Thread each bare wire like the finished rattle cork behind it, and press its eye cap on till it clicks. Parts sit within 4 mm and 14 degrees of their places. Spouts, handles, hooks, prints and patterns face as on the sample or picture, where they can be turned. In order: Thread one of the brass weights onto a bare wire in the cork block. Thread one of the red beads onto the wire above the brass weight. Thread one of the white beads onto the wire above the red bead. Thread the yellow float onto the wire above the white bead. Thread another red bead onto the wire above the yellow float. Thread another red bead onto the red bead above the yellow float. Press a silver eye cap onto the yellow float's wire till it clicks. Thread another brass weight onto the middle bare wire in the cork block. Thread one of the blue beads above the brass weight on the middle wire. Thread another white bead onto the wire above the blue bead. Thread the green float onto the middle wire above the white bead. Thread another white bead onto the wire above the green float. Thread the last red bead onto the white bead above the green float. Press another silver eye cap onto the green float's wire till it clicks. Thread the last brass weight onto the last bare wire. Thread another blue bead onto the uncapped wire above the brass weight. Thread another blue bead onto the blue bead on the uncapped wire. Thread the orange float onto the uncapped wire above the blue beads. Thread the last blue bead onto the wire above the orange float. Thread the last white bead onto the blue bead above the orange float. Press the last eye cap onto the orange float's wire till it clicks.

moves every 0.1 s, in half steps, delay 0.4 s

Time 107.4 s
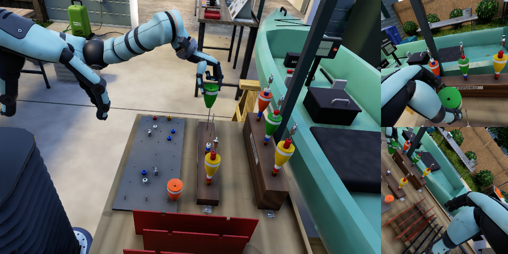C539 R463547311500600500599500514080t513490603i518589604m503590605e408519241 L521593406523587456412500453026t513490605i513440606m505463555e429589443

L503506490t500492499i501507498
L498508500t500494500i500506499
L496512503t500494499
L496524503
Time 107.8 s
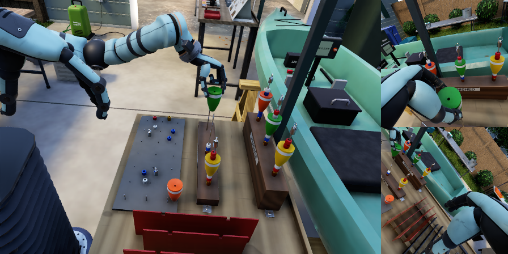C539 R463547311500600500599500514080t513490603i518589604m503590605e408519241 L524593401523587456412499453026t513490605i513440606m505463556e432588438

L496536503i501506499
L498552500
L498568500
L496576501e484532502
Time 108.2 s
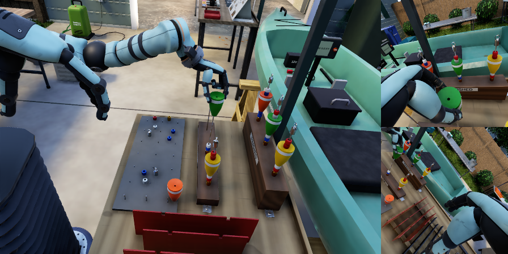C539 R463547311500600500599500514080t513490603i518589604m503590605e408519241 L525596400523587456412500453026t512490605i512440606m505463556e432589437

L496576503e486530502
L496564503e490524497
L498548500
L498530500
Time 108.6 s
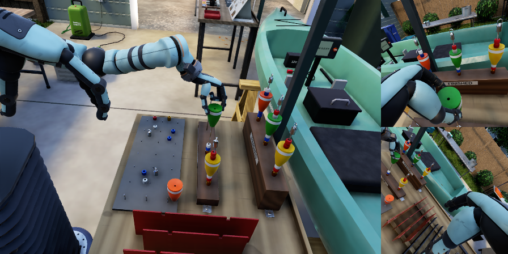C539 R464547311500600500599500514080t513490603i518589604m503590605e408519241 L525608400523587456412500453025t512489604i513440606m505463556e429595437

L496516501
L496506501
L498500500
hold
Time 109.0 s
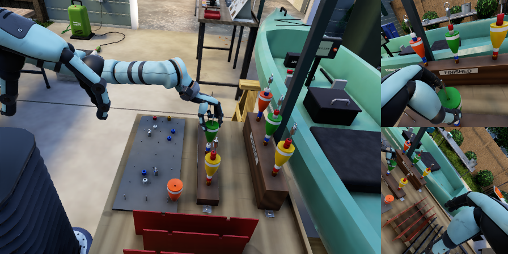C539 R464547311500600500599500514080t513490603i518589604m503590605e408519241 L525623400523587456412500453025t512489604i513440606m505463556e426600437

hold
L496496503t500496500i500505499
Lt500499500i500502500
L496496503t500501500i500499500
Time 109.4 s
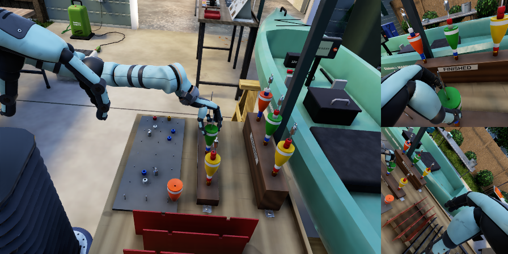C539 R463547311500600500599500514080t513490603i518589604m503590605e408519241 L525626400523587456412500453025t512489604i513440606m505463556e426601437

L496496503t500501500i500498500
L497496505t500502500i500498500
L495494507t500502500i500498500
L490490512t500505500i500493500m500500501
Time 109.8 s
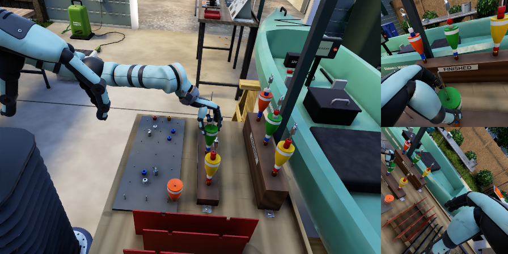C539 R464547311500600500599500514080t513490603i518589604m503590605e408519241 L525626400523587456412500453026t512490604i513440606m505463556e426602437

L484486516t500505500i500490500m500501504
L469486525t500502500i500492500m500500505
L452488535t500499500m500500505
L434496548t500497500
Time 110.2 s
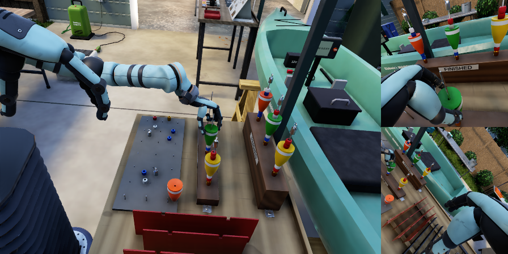C539 R464547311500600500599500514080t513490603i518589604m503590605e408519241 L525626401523587456412500453029t512492604i513438606m505463556e425602438

L419504556
L414512561500500500500m500500501
L414516563
L416520562
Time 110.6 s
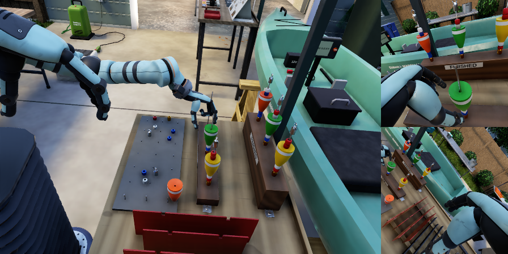C539 R464547311500600500599500514080t513490603i518589604m503590605e408519241 L518623406523587456412500453037t512495604i513429606m505463560e421604444

L418522562
L420522564
L420524566
L424528563
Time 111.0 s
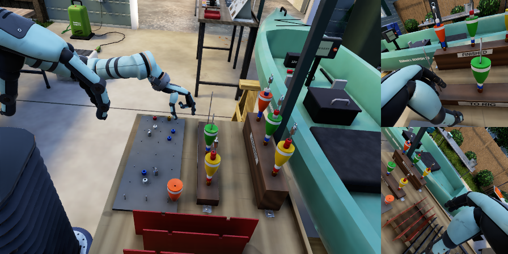C539 R463547311500600500599500514080t513490603i518589604m503590605e408520241 L500626419524587456412501453035t512493604i513428606m505463562e405611459

L431528556
L447526542
L465522527
L482514515
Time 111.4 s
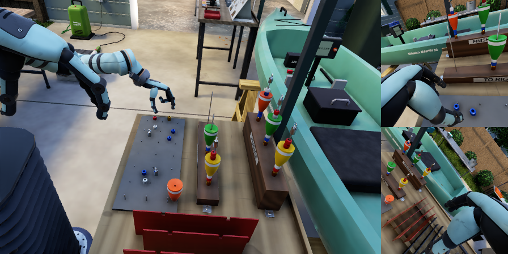C539 R463547311500600500599500514080t513490603i518589604m503590605e408519241 L483632433524587456412500453035t512493604i513428606m505463562e385612470

hold
hold
hold
hold
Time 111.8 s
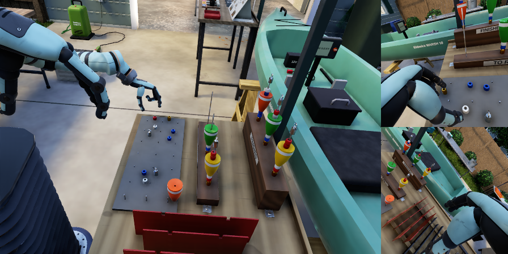C539 R463547311500600500599500514080t513490603i518589604m503590605e408519241 L471638443524586456412500453035t512493604i513428606m505463562e370611475

hold
L500496498
hold
hold
L498498498
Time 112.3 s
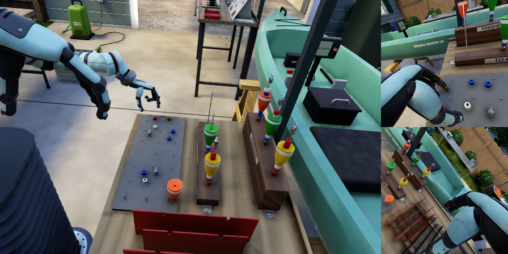C539 R463547311500600500599500514080t513490603i518589604m503590605e408519242 L471639444524587456412500453035t512493604i513428606m505463562e369611475

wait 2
L505510491t500495500i500503499
L512524484
L517536479t500495500i500504500
L517546477t500496500i500505500
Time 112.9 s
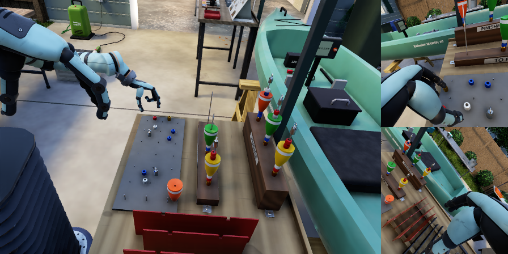C539 R463547311500600500599500514080t513490603i518589604m503590605e408519242 L471639443524587456412500453035t512493604i513428606m505463562e369612475

L513546480t500496500i500505500
L508538485t500496500i500505500
L503528492t500496500i500505500
L501518496t500496500i500504500
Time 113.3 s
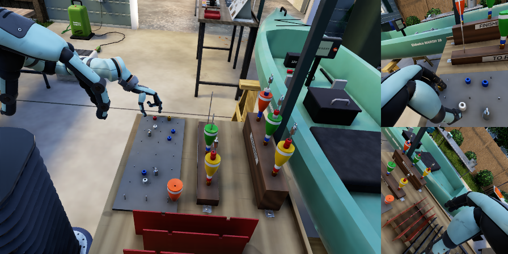C539 R463547311500600500599500514080t513490603i518589604m503590605e408519242 L474644441523587456412500453029t512489604i513431605m505463562e372615472

L500510498t500496500i500505500
L500506498t500496500i500504500
Lt500496500i500504500
Lt500496500i500505500
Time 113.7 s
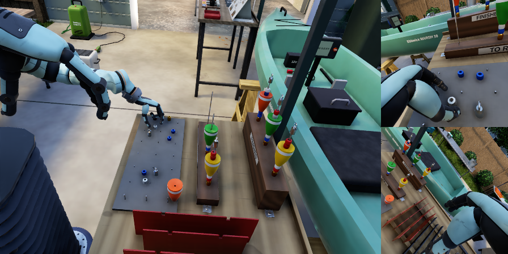C539 R464547311500600500599500514080t513490603i518589604m503590605e408519242 L476653437523587456412500453022t513485604i513437605m505463562e373620467

L498496500t500496500
Lt500496500i500505500
Lt500496500i500505500
Lt500496500i500505500
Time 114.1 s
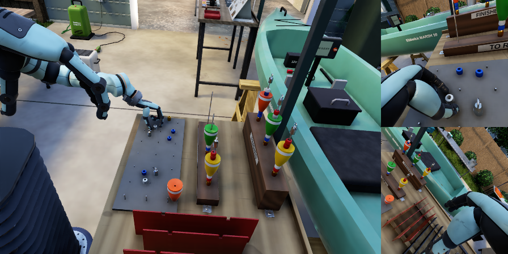C539 R463547311500600500599500514080t513490603i518589604m503590605e408519241 L476656437523587456412500453014t513480604i513442605m505463562e374621466

Lt500496500i501505500
Lt500499499i500502499
Lt500495498i501506498m500500499
Lt501491497i502509497m500500497
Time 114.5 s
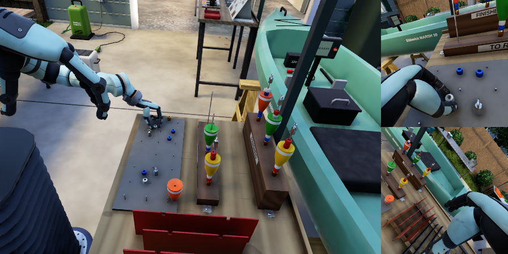C539 R463547311500600500599500514080t513490603i518589604m503590605e408519242 L476655437524587456412500453008t513476604i513447605m505463562e374621466

L498496500t501490497
L498490500t501490497i501509497m500500497
L500482498m500500497
L507468493t501492498i500507497
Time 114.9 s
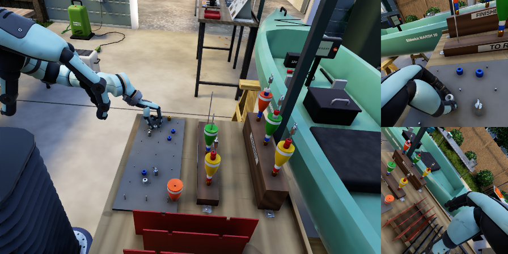C539 R463547311500600500599500514080t513490603i518589604m503590605e408519242 L476655437524587456412500453005t513474604i513450605m505463562e374621466

L514456488t501494499i501506498m500500497
L527444478
L540432468m500500498
L549428463t501496499i500504499
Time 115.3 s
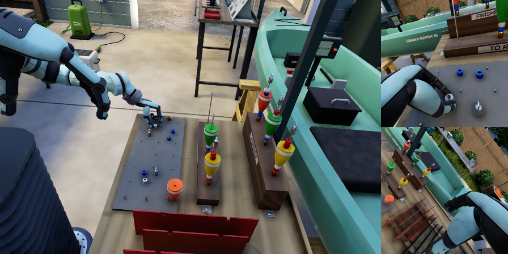C539 R463547311500600500599500514080t513490603i518589604m503590605e408519242 L476654437524587456412500453004t513473604i513451605m505463558e374620467

L555428458
L558432455
L560434455m500500501
L560436453
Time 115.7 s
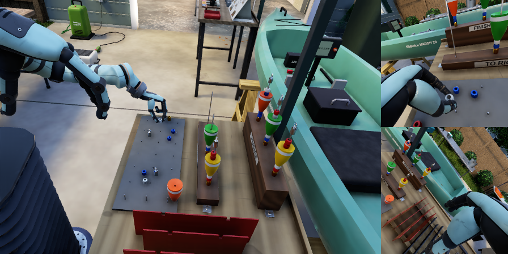C539 R463547311500600500599500514080t513490603i518589604m503590605e408519242 L483642432524587456412500453004t513473604i513450605m505463556e382618466

L560436453
L562438453
L562440453t501494498i501506498
L562442455t501493498i501507498m500500499
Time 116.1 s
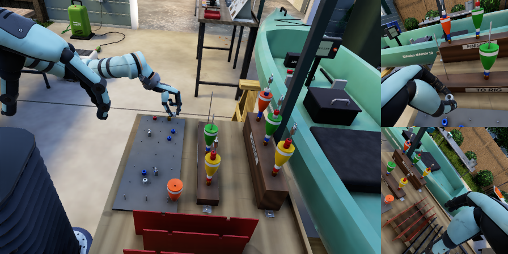C539 R464547311500600500599500514080t513490603i518589604m503590605e408519242 L496628423523587456412500453005t513474604i513450605m505463555e400613461

L559446457t501492498i501508497m500500498
L546456465t501491498i501509497
L533468473t502490497i502510496m500499498
L516482486
